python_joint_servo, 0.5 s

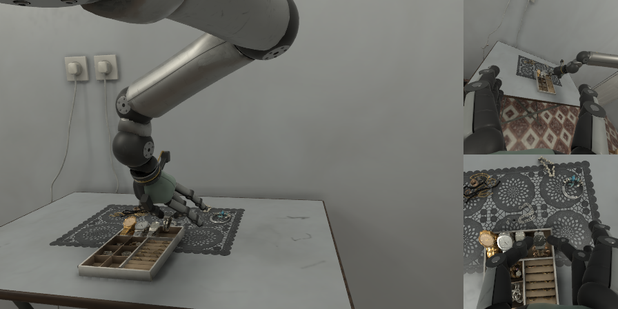R joints 90 66 -114 100 -58 -39 -106, 569 -509 70, 40 -43 -81, -70 -71 3, 22, tips 0 -21 145, 23 82 142, 0 18 147, -23 82 142. L joints 110 57 -131 138 14 -17 -163, 487 0 326, 49 -84 -23, -74 -54 40, 126, tips 0 76 145, 23 -74 147, 0 -74 147, -23 -74 147. Torso joints 702. Camera -135 -221 359, 81 -55 -19, -57 -82 -3
right.servo_j([1.562, 1.145, -1.985, 1.737, -1.019, -0.686, -1.844])
right.gripper.move(0.022)
right.move_thumb(0.000, -0.021, 0.145)
right.move_index(0.023, 0.082, 0.142)
right.move_middle(0.000, 0.018, 0.147)
right.move_ring(-0.023, 0.082, 0.142)
left.servo_j([1.913, 0.994, -2.294, 2.402, 0.241, -0.290, -2.845])
left.gripper.move(0.126)
left.move_thumb(0.000, 0.076, 0.145)
left.move_index(0.023, -0.074, 0.147)
left.move_middle(0.000, -0.074, 0.147)
left.move_ring(-0.023, -0.074, 0.147)
torso.move(0.702)

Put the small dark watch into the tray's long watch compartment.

right.servo_j([1.515, 1.124, -2.000, 1.706, -0.954, -0.699, -1.860])
right.gripper.move(0.007)
right.move_thumb(0.000, -0.016, 0.143)
right.move_index(0.023, 0.082, 0.143)
right.move_middle(0.000, 0.010, 0.144)
right.move_ring(-0.023, 0.082, 0.143)
